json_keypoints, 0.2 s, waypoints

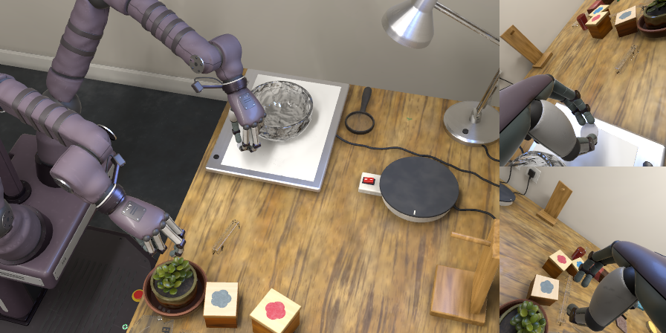R 556 -244 246, 21 -3 -98, 97 -12 21, 36, tips 14 17 139, 24 68 140, 6 67 140, -9 32 70, -22 31 62. L 589 193 111, -4 -4 -100, -77 64 1, 16, tips 14 -23 140, 24 -51 141, 7 -58 140, -9 -35 59, -23 -34 54. Camera 1012 -958 1428, -22 62 -76, 96 28 -5
{"right": {"points": [530.8, -240.5, 363.0, 528.9, -240.3, 239.9, 582.7, -247.0, 251.5], "thumb": [14.5, 16.9, 139.1], "index": [24.0, 67.5, 140.5], "middle": [6.4, 67.3, 140.4], "ring": [-8.7, 31.8, 69.7], "little": [-22.3, 31.4, 62.3]}, "left": {"points": [594.6, 198.3, 230.5, 575.4, 204.9, 110.8, 603.4, 181.5, 110.6], "thumb": [14.3, -22.8, 139.6], "index": [23.5, -50.7, 140.6], "middle": [6.5, -57.8, 140.4], "ring": [-8.7, -35.5, 59.3], "little": [-22.9, -33.9, 54.2]}}

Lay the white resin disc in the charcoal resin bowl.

{"right": {"points": [530.9, -240.3, 363.1, 528.9, -240.2, 239.9, 582.8, -246.8, 251.6], "thumb": [14.6, 16.7, 139.1], "index": [24.0, 67.8, 140.4], "middle": [6.3, 67.1, 140.3], "ring": [-9.3, 32.6, 69.1], "little": [-22.3, 31.4, 62.2]}, "left": {"points": [614.8, 264.4, 262.6, 600.8, 266.3, 142.9, 617.3, 252.5, 142.7], "thumb": [15.9, -29.8, 137.9], "index": [22.6, -47.9, 139.0], "middle": [6.4, -54.6, 139.3], "ring": [-8.7, -35.5, 59.2]}}
